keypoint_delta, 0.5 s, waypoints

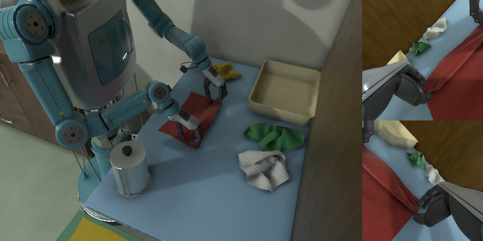R 25 747 678, 0 100 0, 93 0 -36, 23, tips 15 28 124, 21 66 125, 4 66 125. L 134 747 907, 0 100 0, -86 0 51, 23, tips 15 -28 124, 21 -66 125, 4 -66 125. Base. Camera 1582, 0 70 72, 100 0 0

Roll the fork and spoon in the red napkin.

R498480500496500502504500498t500499500i500502500m500501500 L500480502495501503503501498t500501500i500499500m500498500 B500500500
